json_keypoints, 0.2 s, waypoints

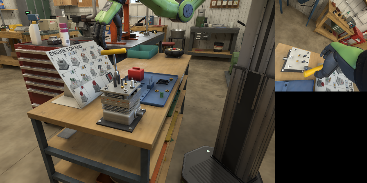R 656 -159 1140, -15 -22 -96, 92 31 -22, 60, tips 15 9 124, 21 84 125, 4 85 125, -12 85 121. Base. Camera 867 502 1240, -40 -82 -42, -90 44 -1
{"arm": {"points": [674.7, -132.5, 1256.0, 619.4, -171.2, 1149.0, 693.5, -146.1, 1131.7], "thumb": [14.9, 9.1, 124.1], "index": [20.9, 83.9, 125.1], "middle": [3.7, 84.5, 125.5], "ring": [-12.4, 84.9, 121.5]}, "base": [0.0, 0.0, 0.000]}

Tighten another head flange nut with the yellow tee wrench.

{"arm": {"points": [669.8, -138.8, 1261.8, 618.4, -163.6, 1148.8, 696.2, -147.1, 1138.3], "thumb": [14.9, 9.3, 124.6], "index": [20.9, 83.6, 125.5], "middle": [3.7, 84.7, 125.5], "ring": [-12.4, 85.1, 121.3]}, "base": [-0.2, 0.0, 0.000]}
